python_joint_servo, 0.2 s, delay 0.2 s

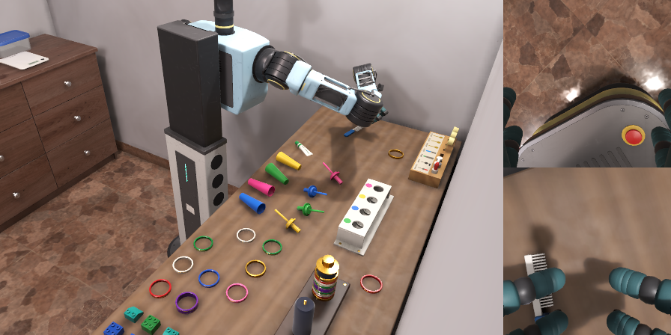R joints 45 62 -54 103 52 -83 136, 511 -357 836, 26 -19 -95, -19 -97 14, 28, tips 19 -22 109, 19 22 109, -19 22 109, -19 -22 109. L joints 27 26 -122 64 -149 43 59, 144 252 429, -8 23 -97, 82 -54 -19, 112, tips 19 66 131, 19 -66 131, -19 -66 131, -19 66 131. Torso joints 665. Base. Camera -891 -974 1665, 60 54 -59, 67 -74 0
right.servo_j([0.789, 1.075, -0.946, 1.794, 0.909, -1.457, 2.375])
right.gripper.move(0.028)
right.move_thumb(0.019, -0.022, 0.109)
right.move_index(0.019, 0.022, 0.109)
right.move_middle(-0.019, 0.022, 0.109)
right.move_ring(-0.019, -0.022, 0.109)
left.servo_j([0.476, 0.452, -2.127, 1.126, -2.603, 0.754, 1.027])
left.gripper.move(0.112)
left.move_thumb(0.019, 0.066, 0.131)
left.move_index(0.019, -0.066, 0.131)
left.move_middle(-0.019, -0.066, 0.131)
left.move_ring(-0.019, 0.066, 0.131)
torso.move(0.665)
base.move(0.000, 0.000, 0.000)

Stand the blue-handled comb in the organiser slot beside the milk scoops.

right.servo_j([0.770, 1.026, -0.943, 1.767, 1.056, -1.420, 2.268])
right.move_index(0.019, 0.021, 0.109)
right.move_middle(-0.019, 0.021, 0.108)
left.servo_j([0.477, 0.454, -2.127, 1.129, -2.604, 0.754, 1.028])
